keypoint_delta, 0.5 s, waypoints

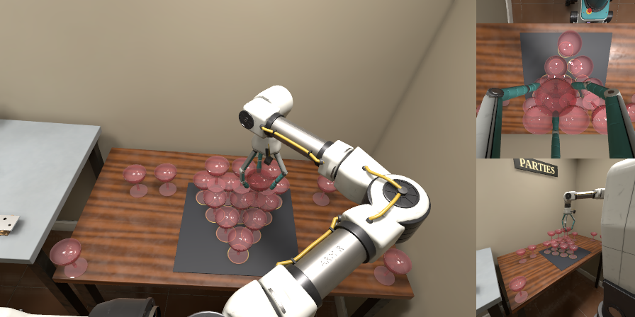R 122 731 646, 0 100 0, -86 0 51, 74, tips 0 -43 199, 38 22 200, -37 22 199. Base. Camera 1733, 5 70 71, 100 -7 0

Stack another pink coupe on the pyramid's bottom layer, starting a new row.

R500532499486500509512499494t500504499i495497499m504496499 B500500500
